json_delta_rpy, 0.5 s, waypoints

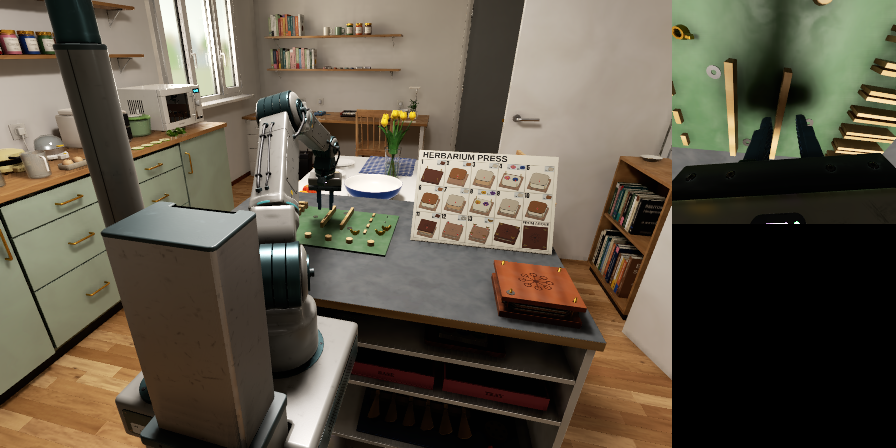R 716 115 71, 17 7 -98, -25 97 2, 28. Base. Camera -451 -258 560, 87 25 -42, 27 -96 -1

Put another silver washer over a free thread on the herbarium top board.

{"arm": {"position": {"x": 32.0, "y": 49.8, "z": -6.8}, "rotation": {"roll": -0.6, "pitch": -1.6, "yaw": 4.7}}}
